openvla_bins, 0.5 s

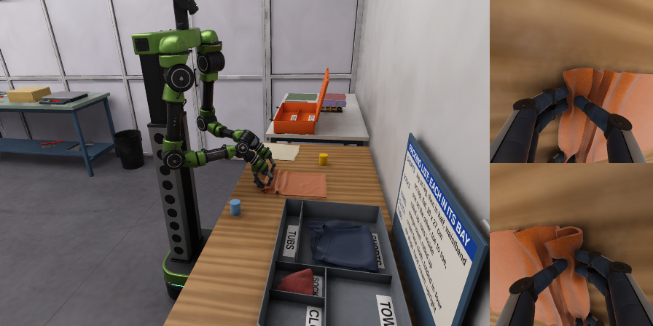R 110 117 1687, 28 87 41, -92 13 36, 10, tips 0 -14 145, 12 14 146, -12 12 147. L 136 54 1822, 26 91 31, 95 -18 -27, 8, tips 0 13 146, 12 -13 147, -12 -11 147. Base. Camera 849, -5 -90 -42

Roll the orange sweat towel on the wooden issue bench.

131 128 127 126 132 116 0 128 131 128 128 123 128 128 124 128 132 128 128 124 134 115 0 128 122 128 128 133 128 128 134 128 128 128 128
